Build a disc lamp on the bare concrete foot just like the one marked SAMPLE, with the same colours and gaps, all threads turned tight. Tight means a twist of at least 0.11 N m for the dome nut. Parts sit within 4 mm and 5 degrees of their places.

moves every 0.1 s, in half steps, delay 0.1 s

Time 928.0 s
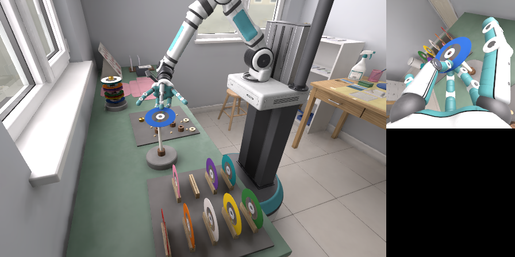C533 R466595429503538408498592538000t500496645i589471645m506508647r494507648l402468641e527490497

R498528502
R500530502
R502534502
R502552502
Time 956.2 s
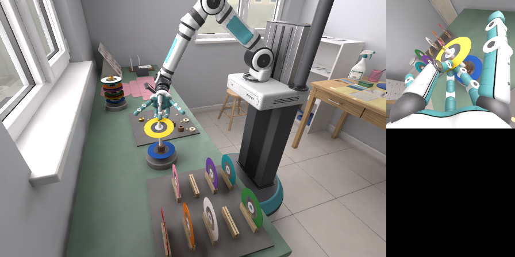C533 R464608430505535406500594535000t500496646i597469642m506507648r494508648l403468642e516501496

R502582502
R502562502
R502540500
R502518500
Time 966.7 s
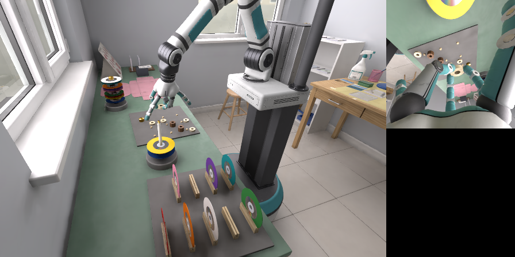C533 R467601444484597520437474573035t500503640i609465631m523529647r478529647l388463629e546482481

R510472405498488500500
R508480411498490500500
R507488421500492500500
R504494437500492500500
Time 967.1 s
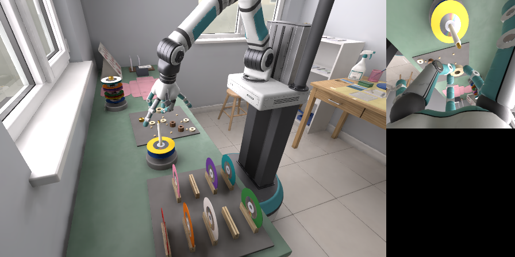C533 R469596423482597518432474568035t500503640i609465631m523529647r478529647l388463629e546485473

R503498449498492500500
R505498465
R504500478
hold
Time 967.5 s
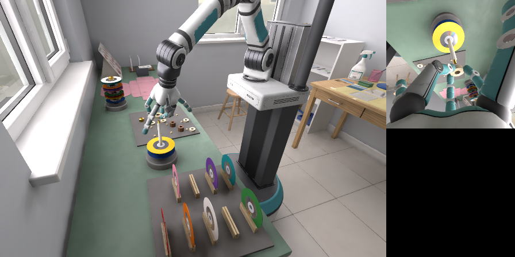C533 R469596413481597517429474565035t500503640i609465631m523529647r478529647l388463629e545488468

R502498498500498500500
hold
hold
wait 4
R503512506498500502500
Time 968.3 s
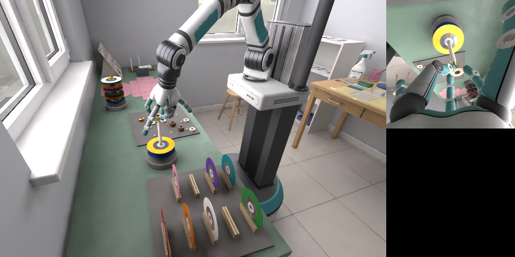C533 R469596412481597517428474565035t500503640i609465631m523529647r478529647l388463629e545489467

R503526506496500504500
R503530506
R502530504500500502500
R502540502502500504500
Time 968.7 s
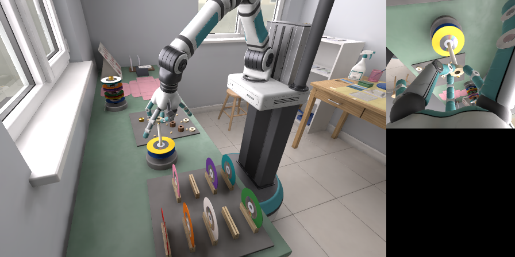C533 R470601412480597516429474565035t500503640i609465631m523529647r478529647l388463629e544489466

R502550502503500506500
R502566502505500508500
R502576502505500508500
R502582502
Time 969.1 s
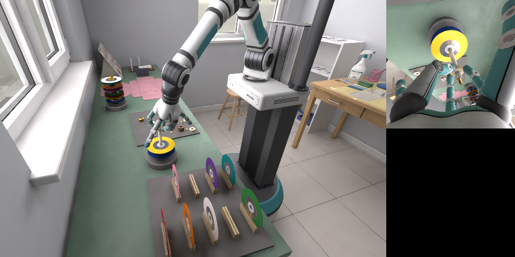C533 R470612412476595519430470564035t500503640i609465631m523529647r478529647l388463629e542493462

R500576502
R500558502
R502536502500500500500
R502516502
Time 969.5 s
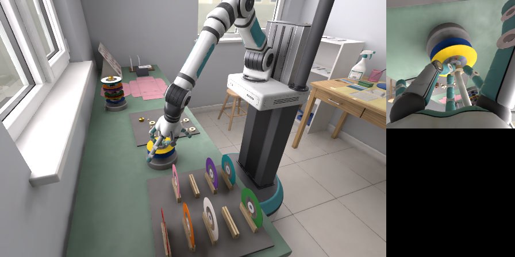C533 R469628412475595520430468564035t500503640i609465631m523529647r478529647l388463629e537500456

hold
Rt500499500
Rt500498501
Rt500499500m502502500r498502500
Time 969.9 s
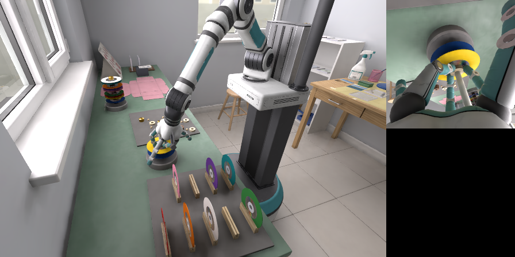C533 R470630412475595520430468564035t500503640i609465631m523529647r478529647l388463629e537502455

Rr499502500
Rt500499501
Rm501502500r499502500
Rm502503500r498502500
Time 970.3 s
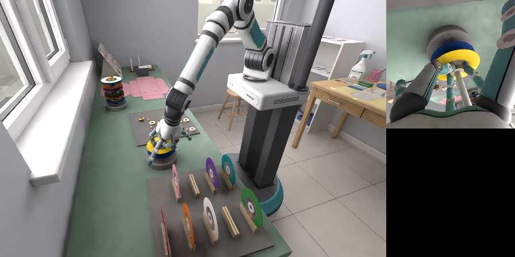C533 R470630412475595520430468564038t500503640i609465631m525531648r477531647l388463629e537502456

Rt500499501r498502500
Rt500498501m502503500r498502500
Rt500498502m502503500r498503500
Rm502503500
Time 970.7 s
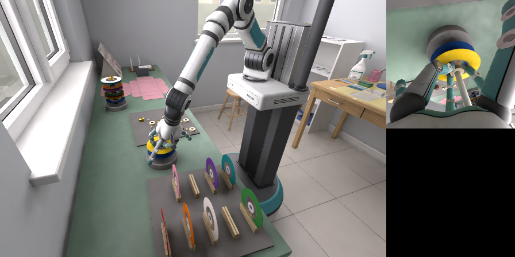C533 R470630412475595520430468564042t500502640i609465631m527534648r475533647l388463629e537502456

Rm502503500r498503500
Rt500498501r498503500
hold
Rt500498500r498503500
R504496500t500485504i503499498m496498499r503498499
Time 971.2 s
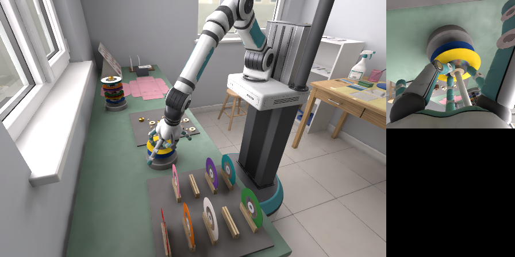C533 R470630412475595520430468564048t500502641i609465631m529538648r472537647l388463629e537502456

R521482486t500477506m494495499r505495499
R537466469i503499499m493492499r507492500
R548454456m493491500r507491500
R551450447500496500500m493490500r507490500
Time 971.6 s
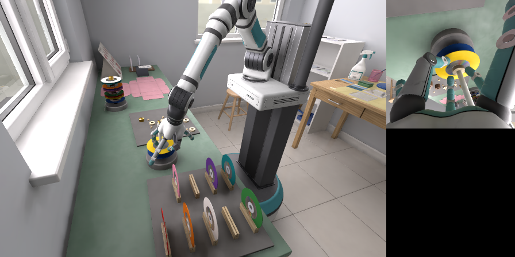C533 R474627409474595520430468564051t500482646i613464629m524533647r476533646l388463629e539500455

R540450434498486496500m493490500r507490500
R525456421495478494500m493490500r507490500
R508460413493470493500t500503499m499498499r501498499
R500464410491466493500t500510495i498501502m495493496r504494496l501500502
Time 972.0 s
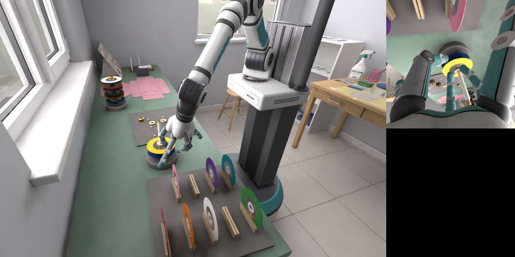C533 R482617394474595516424470558034t500479646i613464629m516522647r484522647l388463629e545498453

R496470410491464495500t500499500i499500500m498497500r502498500l499500500
R496474410491462495500t500501500m498497500r502498500l501500501
R496478410490462495500t500506497i496501503m496494497r505494497l504501504
R494480410490462497500t500497502i502499499m500500501r499500501l500500499
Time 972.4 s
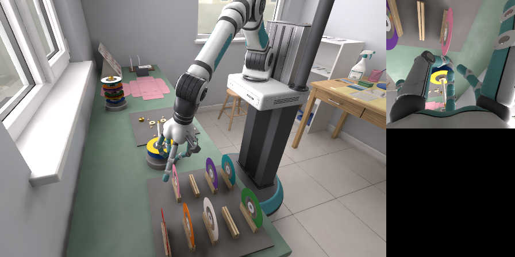C533 R481611374476597505410476537026t500482645i611464630m513518646r487518646l387463629e545503448

R494484410490462499500t500497502m500501501r499501501l499500499
R496486410490464501500t500493503r499502502
R496492410490464501500r500500501l496499496
R496500412490464501500l496499496
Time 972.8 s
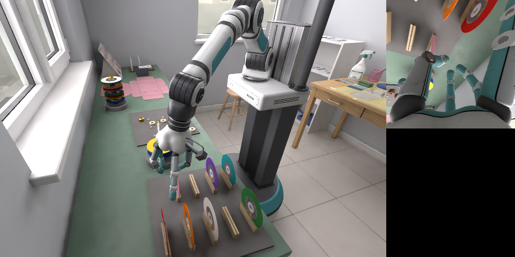C533 R480608353478597492403479512025t500481646i613463629m512517646r487517646l390464632e543512441

R495516420490466503500
R496526430490470503500
R499530442490476503500
R500524454492482503500
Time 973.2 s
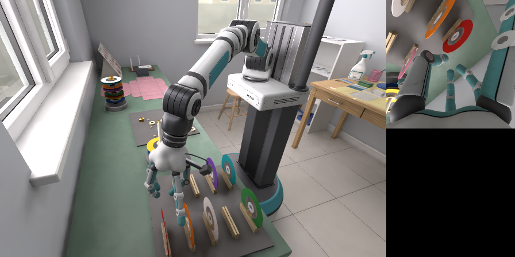C533 R479611335481596481403478488026t500479647i613463629m512517646r488517647l389464631e541527434

R499516468494488503500
R498510480496492502500
R499504492
R502500500498498500500
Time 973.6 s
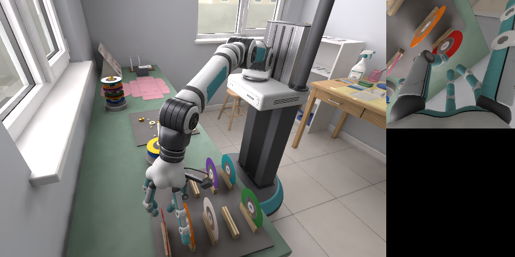C533 R478615327482595476405476479026t500479647i613463629m512517646r488517647l389464631e540539430

hold
hold
hold
hold
R501496506
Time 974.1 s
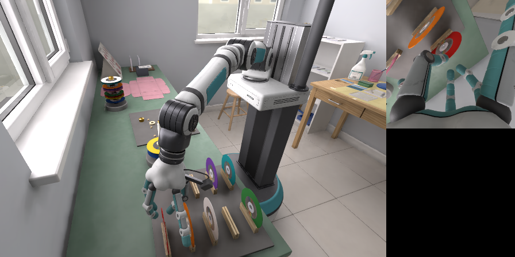C533 R478616326482595475405476479026t500479647i613463629m512517646r488517647l389464631e540539430

hold
hold
hold
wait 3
R505514508t500503500m499498500r502497500l498499498
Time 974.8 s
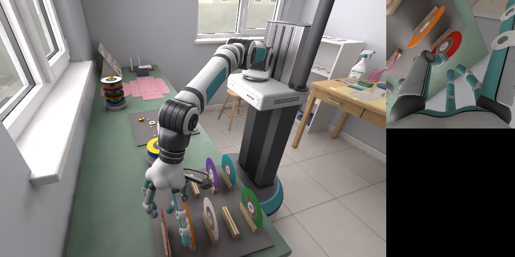C533 R478615327482595475405476479026t500479647i613463629m512517646r488517647l389464631e540539430

R507530509t500505500m498497500r503496500
R507532507t500505500m498497500r503496500
R504526504t500505500m498496500r503496500
R502514504t500505500m498496500r503496500
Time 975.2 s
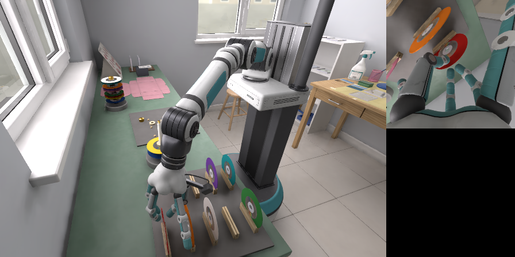C533 R479621327482595475405476479018t500484647i613463629m510514646r490513647l389464631e540538430

R500504504t500505500m498496500r503495500
Rt500505500m497496500r503495500
Rt500505500m497496500r504495499
Rt500505500m497496500r505494501
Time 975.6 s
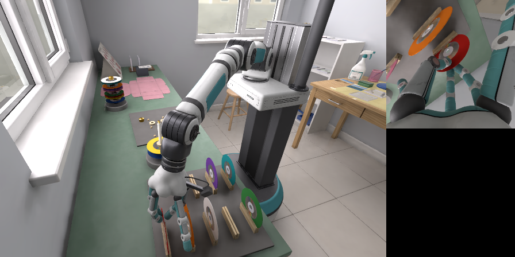C533 R479623327482595475405476479006t500490647i613463629m508510647r493508647l389464631e540539430

Rt500505500m496496500
Rt500500499m495495501r502498499
R502492504t500502499m494494501r503497497
R502472504t500507496i498501502m495495495r506492495l500500499
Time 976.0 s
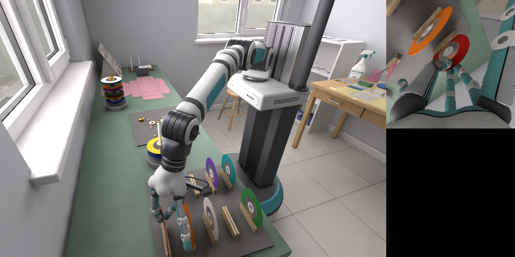C533 R479623327482595475405476479002t500492647i613463629m507507650r494507650l389464631e540539430

R502444504t500513493i495502505m493492490r509489493l503501502
R502422504t500515491i494502505m491490488r511487491l505502505
R503410506i494502505r511487491l505502504
R502400518496504498500t500513492i494502505m491490492l504501503
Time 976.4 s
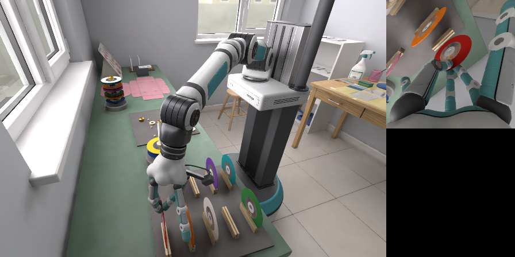C533 R479611328482595475405476479000t500495646i608465634m506507647r495506649l394466636e540534431

R501396530491510495500i494502505r511486491l504501503
R502414546485518491500i494502505m492490492l506502504
R503440558481524490500i495502504r511486490l504501503
R502466568479528488500
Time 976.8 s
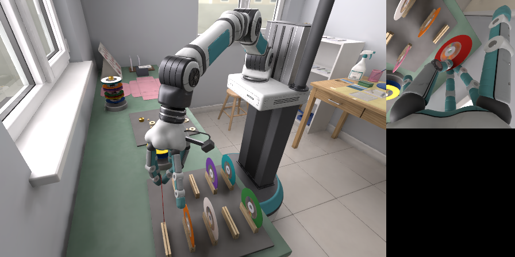C533 R479592334483593469403479490000t500495646i601467639m507507647r495506650l400468640e542517438

R502484572479528486500i499500501l502501501
R500496572478528484500m492491492l500500499
R502498570478528484500
R502498570478526484500l503501502
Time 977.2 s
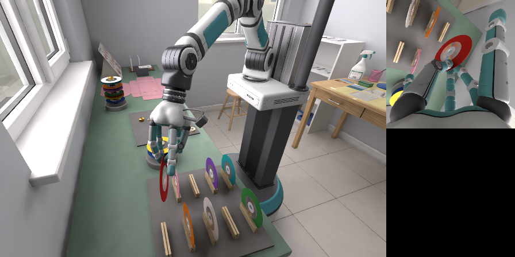C533 R479589348485589457401489513000t500495646i599468641m507507647r495506650l402468641e545499452

R502498572478526482500m492491493r511485489l507502504
R500498572480526480500
R500498570480524480500l503501501
R502500570480524480500l502501501
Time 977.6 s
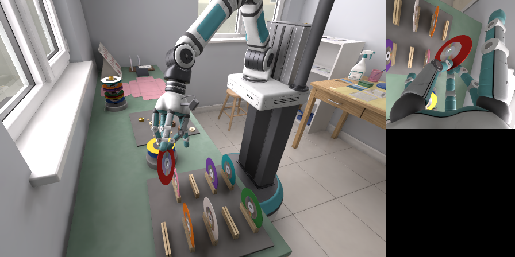C533 R480589361486584447405504531000t500495646i598468641m507507647r495506650l407470644e547489464

R502500570480524478500
R502498570478524478500m492492494l503501501
R502498570478522476500
R502500570480522476500
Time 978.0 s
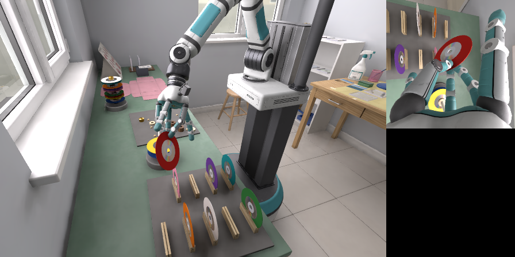C533 R480589377489576436416527547000t500495646i598468641m507507647r495506650l411471645e549483474

R502500568482522474500m491490492
R502498568480520474500
R502500570480520474500
R500500570481518472500
